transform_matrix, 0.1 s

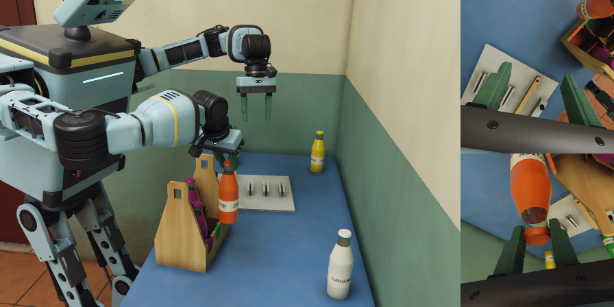R 500 30 277, 5 48 -88, -99 10 0, 29. L 515 209 368, 10 -14 -99, -80 -60 1, 60. Base. Camera 902 -921 697, -36 86 -35, 92 39 1
right matrix: -0.089 -0.995 0.054 0.500 -0.874 0.104 0.476 0.030 -0.479 -0.005 -0.878 0.277; gripper: 0.029
left matrix: 0.595 -0.798 0.096 0.515 -0.786 -0.602 -0.141 0.209 0.170 0.008 -0.985 0.368; gripper: 0.060
base: 0.000 0.000 0.000

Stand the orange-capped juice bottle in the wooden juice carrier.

right matrix: 0.032 -0.999 -0.016 0.458 -0.873 -0.036 0.486 0.058 -0.486 -0.002 -0.874 0.294; gripper: 0.000
left matrix: 0.693 -0.701 0.170 0.536 -0.678 -0.713 -0.179 0.255 0.247 0.008 -0.969 0.367
